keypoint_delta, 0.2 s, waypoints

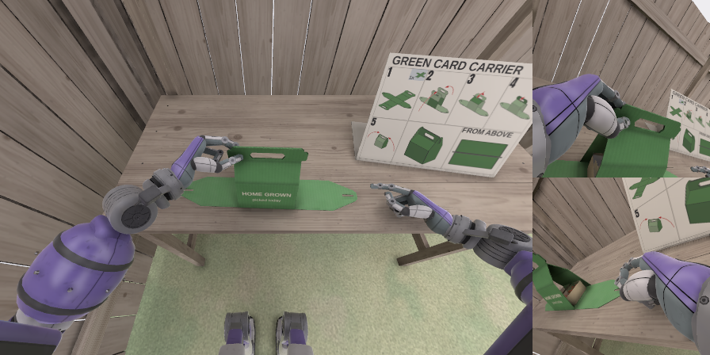R 297 464 203, -93 38 2, 2 -1 100, 0, tips 33 78 94, 28 110 121, 5 40 64, -9 38 59. L -64 336 276, 91 36 22, 11 28 -95, 0, tips 19 -43 122, 24 -57 124, 8 -54 124, -10 -43 55. Base. Head 0 57. Camera 1308, 0 84 55, 100 0 0

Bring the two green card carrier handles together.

R500500501500500499500500499t500500500i500500500m500500500r500500500 L501511501500502500500502500t498471484i494523488m497515491r500500500 B500500500
